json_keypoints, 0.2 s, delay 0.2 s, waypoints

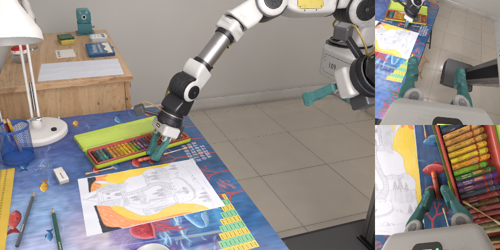R 668 -122 736, 47 9 -88, 19 -98 0, 13. L 407 198 990, 9 -78 -62, -100 -8 -4, 72. Camera 851 746 1250, -27 -86 -44, -95 30 0
{"right": {"points": [611.9, -132.3, 840.9, 665.2, -105.8, 735.5, 671.3, -138.3, 735.6]}, "left": {"points": [396.7, 291.6, 1064.3, 361.3, 194.4, 988.0, 453.0, 201.5, 992.1]}}

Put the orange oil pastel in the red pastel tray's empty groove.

{"right": {"points": [611.7, -131.7, 840.7, 665.8, -108.2, 735.3, 670.8, -135.8, 735.4]}, "left": {"points": [396.9, 291.1, 1064.0, 361.6, 193.9, 987.7, 453.2, 200.9, 991.8]}}
